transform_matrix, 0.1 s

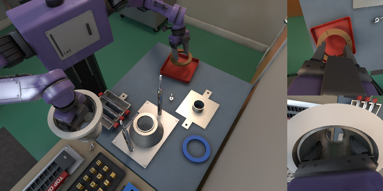R 428 -178 235, 0 0 -100, -50 87 0, 88. L 361 408 100, 29 -3 -96, -8 -100 1, 59. Base. Camera 805 -171 823, -45 31 -84, 65 76 -6
right matrix: -0.867 -0.499 -0.003 0.428 -0.499 0.867 0.003 -0.178 0.001 0.004 -1.000 0.235; gripper: 0.088
left matrix: 0.953 -0.080 0.293 0.361 -0.075 -0.997 -0.030 0.408 0.294 0.006 -0.956 0.100; gripper: 0.059
base: 0.000 0.000 0.000

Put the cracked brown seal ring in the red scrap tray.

right matrix: -0.867 -0.499 -0.002 0.428 -0.499 0.867 0.002 -0.178 0.000 0.003 -1.000 0.237; gripper: 0.094
left matrix: 0.954 -0.078 0.290 0.356 -0.074 -0.997 -0.024 0.412 0.291 0.001 -0.957 0.073; gripper: 0.072
